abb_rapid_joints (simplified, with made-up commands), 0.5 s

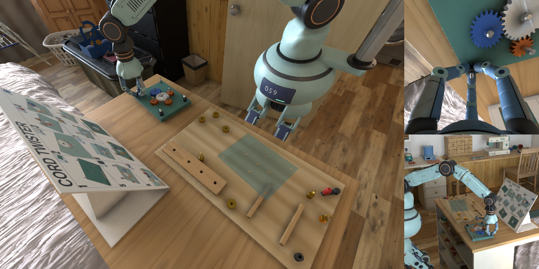R joints 42 54 67 7 52 -80, 449 -430 834, 0 0 -100, 83 56 0, 11, tips 0 -13 146, 12 7 146, -12 7 146. Torso joints 270. Base. Camera 741 173 1306, -47 -42 -78, -64 76 -2
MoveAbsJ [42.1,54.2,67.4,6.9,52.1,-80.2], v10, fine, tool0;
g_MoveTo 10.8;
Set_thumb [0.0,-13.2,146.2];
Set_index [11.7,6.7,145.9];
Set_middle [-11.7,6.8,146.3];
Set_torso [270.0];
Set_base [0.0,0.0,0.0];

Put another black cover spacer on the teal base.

MoveAbsJ [42.2,52.3,67.7,6.8,53.8,-80.1], v40, fine, tool0;
g_MoveTo 23.7;
Set_thumb [0.0,-19.6,146.5];
Set_index [17.7,10.2,146.3];
Set_middle [-16.8,9.2,146.6];
